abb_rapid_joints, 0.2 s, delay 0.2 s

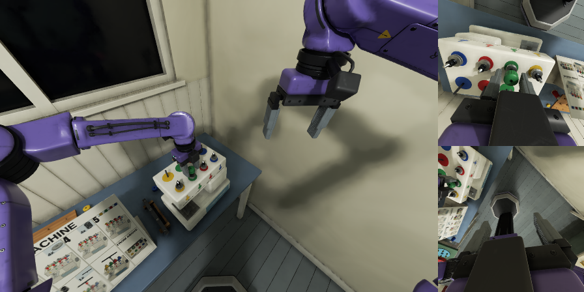R joints 152 41 69 98 7 -134 105, 389 -169 1267, 0 0 -100, 0 -100 0, 94. L joints 124 29 59 99 -36 -88 -48, 492 97 1008, 0 0 -100, -73 68 0, 40. Torso joints 744. Base. Camera 133 -2 1465, 73 -2 -68, -3 -100 0
T_ROB_R: MoveAbsJ [151.8,41.2,68.9,98.0,7.5,-134.5,104.9], vmax, fine, tool0;
T_ROB_R: g_MoveTo 94.0;
T_ROB_L: MoveAbsJ [123.5,28.7,59.4,99.2,-36.2,-88.3,-48.3], vmax, fine, tool0;
T_ROB_L: g_MoveTo 40.3;
Set_torso [743.9];
Set_base [0.0,0.0,0.0];

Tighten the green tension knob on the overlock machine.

T_ROB_R: MoveAbsJ [151.8,41.3,69.0,98.1,7.3,-134.4,104.9], vmax, fine, tool0;
T_ROB_L: MoveAbsJ [134.0,21.7,46.6,99.6,-28.4,-77.3,1.7], vmax, fine, tool0;
